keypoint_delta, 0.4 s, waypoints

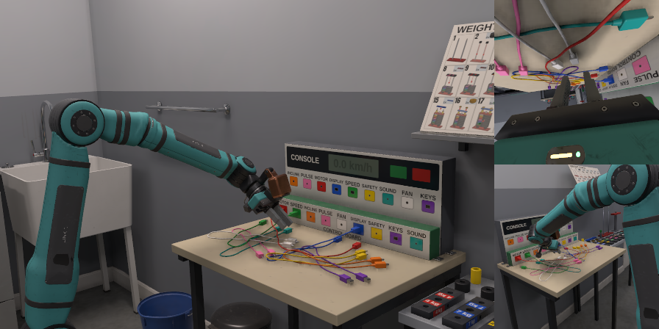R 98 470 1562, 60 67 -43, 58 1 82, 27. Camera 531, -1 18 98, 100 4 0

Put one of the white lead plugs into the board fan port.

R513539489502503503501502504
